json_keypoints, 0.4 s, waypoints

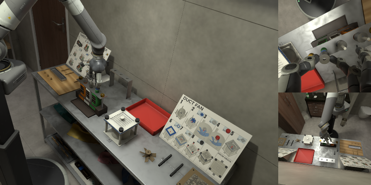R 340 -416 214, 1 0 -100, 92 40 1, 25, tips 0 -26 175, 30 94 176, 0 22 178, -30 95 176. Base. Camera -779 -708 978, 82 2 -57, 11 -99 13
{"arm": {"points": [339.3, -416.2, 334.3, 319.7, -425.3, 214.1, 360.9, -407.1, 214.4], "thumb": [0.0, -25.8, 175.4], "index": [30.3, 94.4, 176.1], "middle": [0.0, 22.5, 177.6], "ring": [-30.3, 95.0, 176.4]}, "base": [0.0, 0.0, 0.000]}

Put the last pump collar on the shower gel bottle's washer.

{"arm": {"points": [338.8, -416.9, 326.8, 325.8, -423.3, 206.7, 353.8, -410.9, 206.9], "thumb": [0.0, -10.9, 170.3], "index": [30.3, 95.2, 176.3], "middle": [0.0, -1.4, 168.6], "ring": [-30.3, 94.9, 176.4]}}
